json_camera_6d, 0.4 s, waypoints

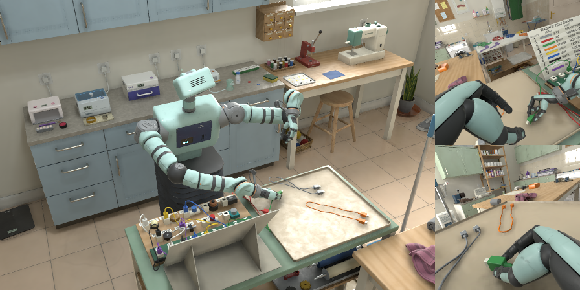R 283 229 1991, 59 11 80, 73 36 -58, 3, tips 12 28 104, 13 50 105, 5 37 57. L 310 -26 1988, -44 84 30, -41 -49 77, 16, tips 13 -19 105, 12 -59 105, 5 -36 62. Base. Camera 1320, -2 -84 -55
{"right": {"position": [0.283, 0.229, 1.991], "rotation": [0.354, -0.926, -0.130, 0.728, 0.360, -0.583], "gripper": 0.003, "thumb": [0.012, 0.028, 0.104], "index": [0.013, 0.050, 0.105], "middle": [0.005, 0.037, 0.057]}, "left": {"position": [0.310, -0.026, 1.988], "rotation": [-0.799, -0.214, -0.562, -0.410, -0.491, 0.769], "gripper": 0.016, "thumb": [0.013, -0.019, 0.105], "index": [0.012, -0.059, 0.105], "middle": [0.005, -0.036, 0.062]}, "base": [0.000, 0.000, 0.000]}

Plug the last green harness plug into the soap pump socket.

{"right": {"position": [0.283, 0.212, 1.980], "rotation": [0.354, -0.926, -0.130, 0.729, 0.360, -0.582], "gripper": 0.000, "thumb": [0.014, 0.040, 0.101], "index": [0.015, 0.039, 0.101], "middle": [0.005, 0.037, 0.054]}, "left": {"position": [0.310, -0.026, 1.988], "rotation": [-0.798, -0.215, -0.563, -0.410, -0.491, 0.769], "gripper": 0.016, "thumb": [0.013, -0.019, 0.105], "index": [0.012, -0.059, 0.106], "middle": [0.005, -0.037, 0.062]}, "base": [0.000, 0.000, 0.000]}
